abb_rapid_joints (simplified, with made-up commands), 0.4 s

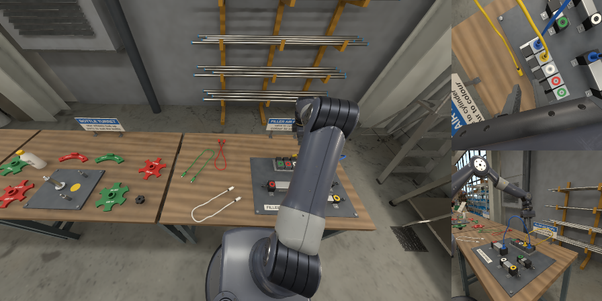R joints 15 55 56 -15 69 -91, 615 -208 170, -5 -24 -97, -99 16 1, 25. Torso joints 546. Base. Head 4 50. Camera 18 158 767, 64 4 -77, 7 -100 0
MoveAbsJ [15.2,55.1,55.5,-15.3,69.1,-90.7], v10, fine, tool0;
g_MoveTo 25.5;
Set_torso [545.7];
Set_base [0.0,0.0,0.0];
Set_head [3.9,49.9];

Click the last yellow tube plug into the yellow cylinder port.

MoveAbsJ [22.6,67.0,43.7,4.4,70.9,-110.5], v200, fine, tool0;
